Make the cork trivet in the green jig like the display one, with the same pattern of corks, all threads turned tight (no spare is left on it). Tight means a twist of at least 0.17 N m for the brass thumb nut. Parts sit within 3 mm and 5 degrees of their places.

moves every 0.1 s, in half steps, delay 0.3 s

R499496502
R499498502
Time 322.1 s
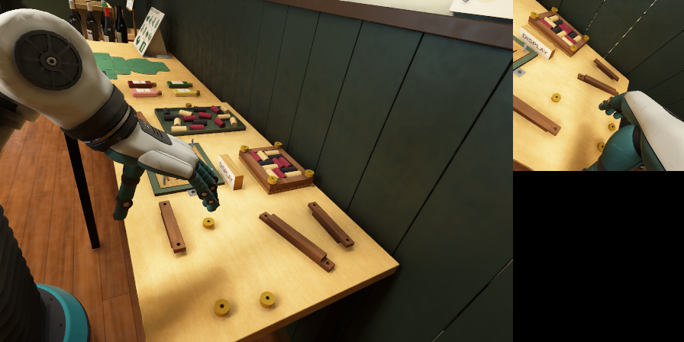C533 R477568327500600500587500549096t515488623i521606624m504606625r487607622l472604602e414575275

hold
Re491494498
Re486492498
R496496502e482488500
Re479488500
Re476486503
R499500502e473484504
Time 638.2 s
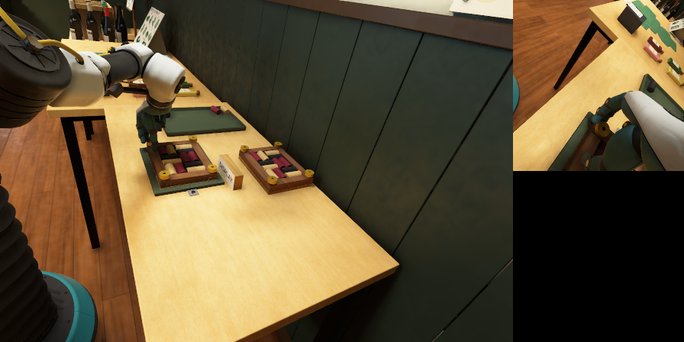C533 R442596419504600493441508581050t515517624i524578626m508586626r490540566l478540559e434529331

R466492425i500498500m501503501
R508490447i501501501
R539496504m500498500
R559498542i500501500m499497499
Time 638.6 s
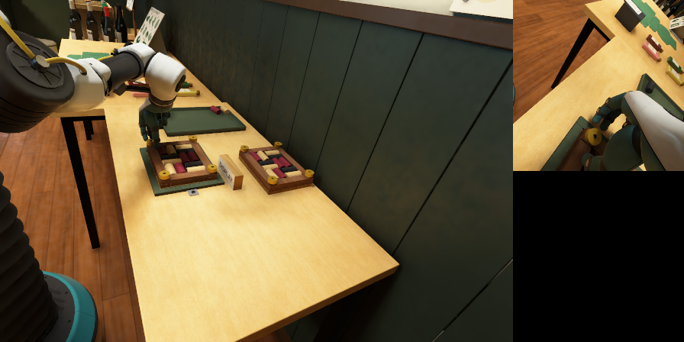C533 R439597420505600493442509581043t515517624i523574625m506575625r490540566l478540559e432530327

R565498550m496495499
R520502554m492489499
R465504541i496500500m496482498
R453500484i494493499m499491498
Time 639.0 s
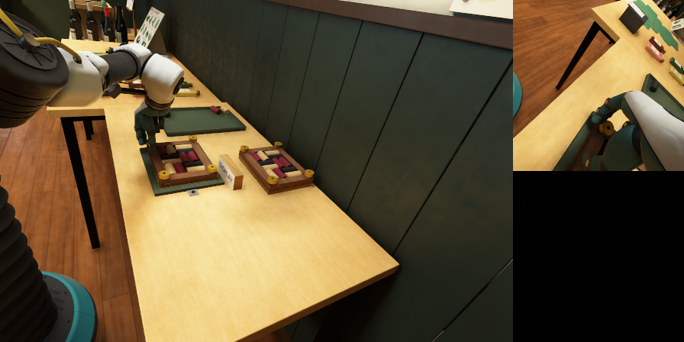C533 R441596417504600493441508580049t515517624i524576626m514585626r490540566l478540559e434529330

R472492424i498498500m501500500
R509490442i499500500m501503501
R535496496
R559498536i501500500m499490498
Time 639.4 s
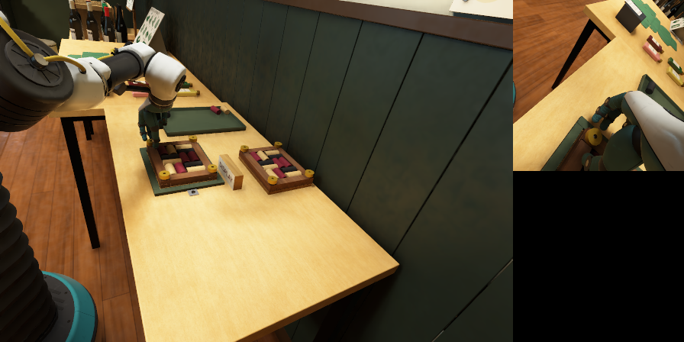C533 R439597421505600493442509581044t515517624i524576625m505576625r490540566l478540559e432530328

R566498543m497486498
R525502547m496480497
R482504553m497477496
R465504536i491492500m498483496
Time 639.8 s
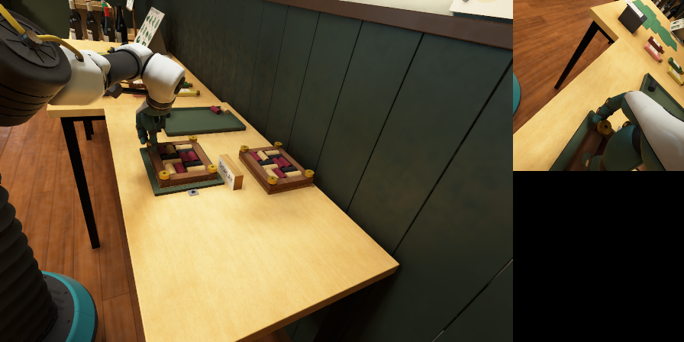C533 R443596419504600493441508580052t515517624i527578625m510591627r490540566l478540559e435529332

R465500502i496496500m499501501
R479496488i499499500m501507502
Ri500501500m501508502
Ri501501500
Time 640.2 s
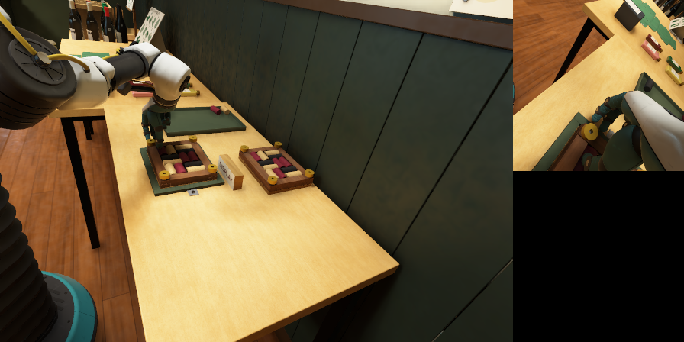C533 R441597425505600493442509581040t515517624i524576625m505568623r490540566l478540559e429535336

hold
hold
hold
R503496503
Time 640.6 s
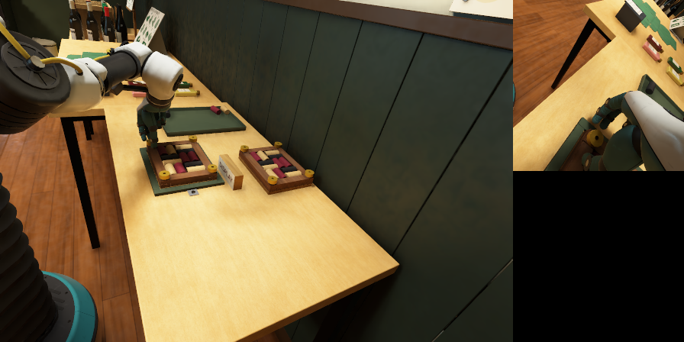C533 R439597424506600493442509581044t515517624i523576626m506576625r490540566l478540559e428535334

R503496497
R498494459
R496492426
R511494452
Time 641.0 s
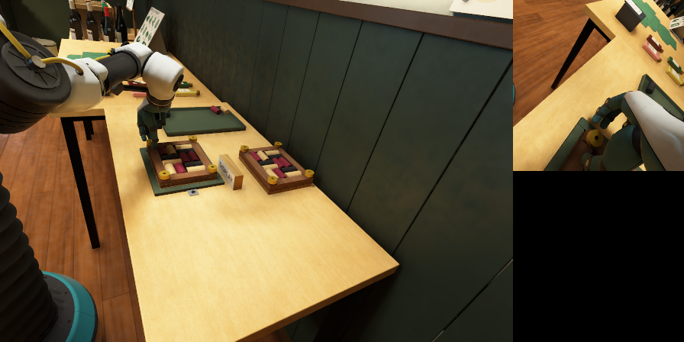C533 R440597424505600493442509581044t515517624i524576626m506576625r490540566l478540559e429534335

R536498501499500502500
R559498536m499485498
R566498543m496482498
R528502547m496477497
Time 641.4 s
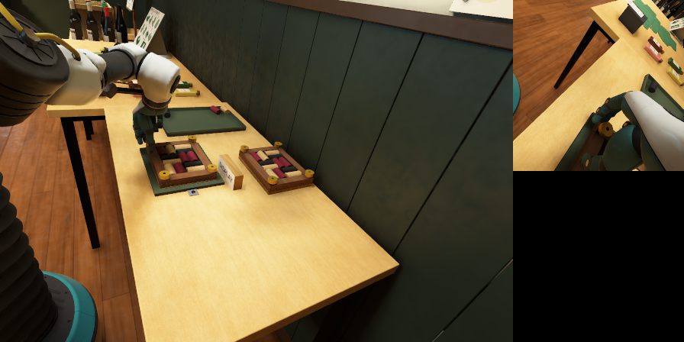C533 R440596416505600494442508581050t515517624i524576626m508589626r490540566l478540559e435527327

R482506556i492495500m498477496
R462508536i490488499m500487497
R463502503i496494499m500503501
R478494486i499500500m501508502
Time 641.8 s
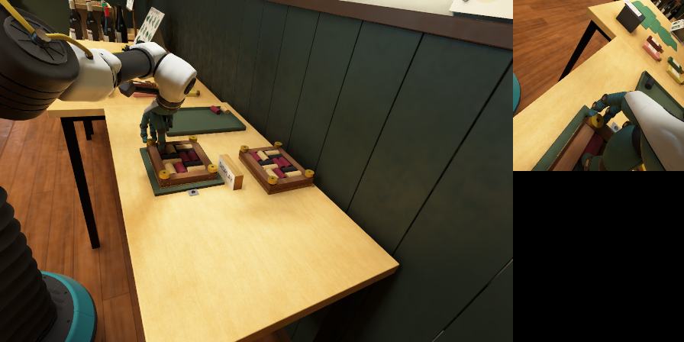C533 R446595423504600494441508580047t515517624i529584626m506574625r490540566l478540559e432532337

Rm501508502
hold
R499498502i501501500m500502500
hold
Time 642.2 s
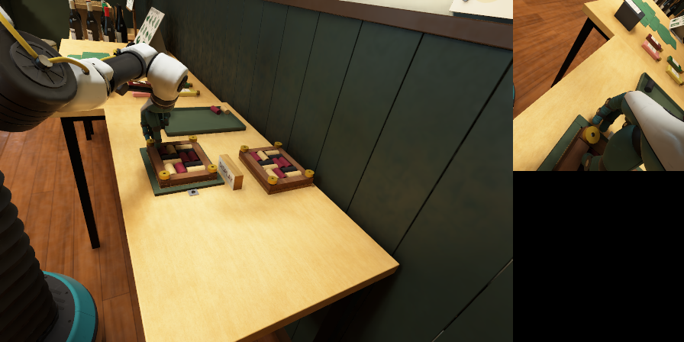C533 R441597425505600493442509581041t515517624i522575625m506572625r490540566l478540559e429534335

hold
R500480500500498500500
R501464493500494500500
R509462476500478500500
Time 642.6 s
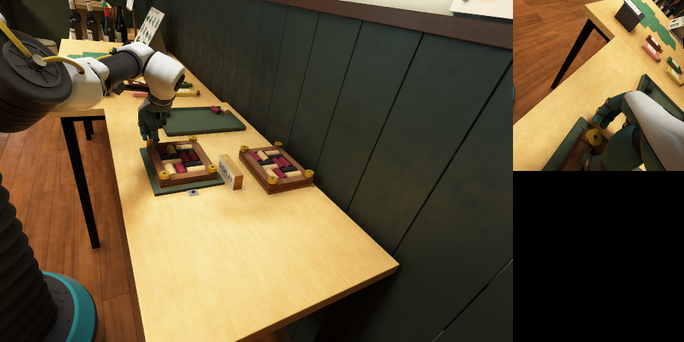C533 R440597424505600493442508581044t515517624i524576625m506576625r490540566l478540559e429534335

R522474456498460499500
R533486436498444499500
R537494424499434502500
R540496418499426502500
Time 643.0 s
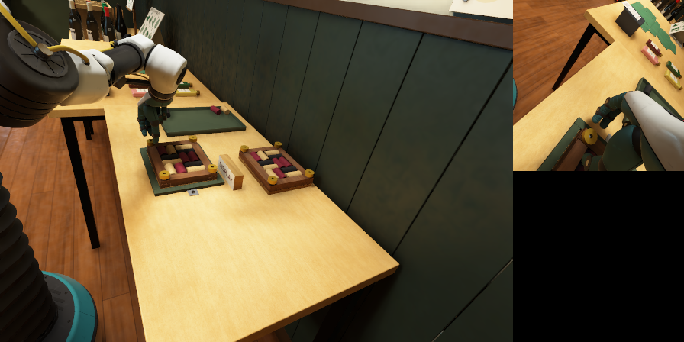C533 R442591421506600494435509575044t515517624i524577625m506576625r490540566l478540559e436527332

R542496415499422502500
R543496411500420500500
R543498411499422502500
R537504422497430500500
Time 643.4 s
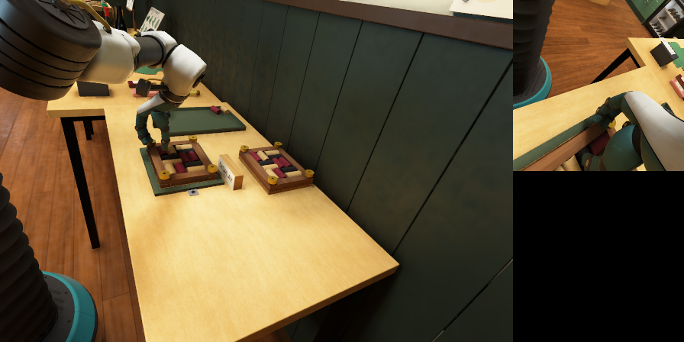C533 R450590407508600497408509539044t515517624i524577625m506576625r490540566l478540559e445516330

R530512439497444500500
R518524463498466499500
R507534482500484500500
R498526496
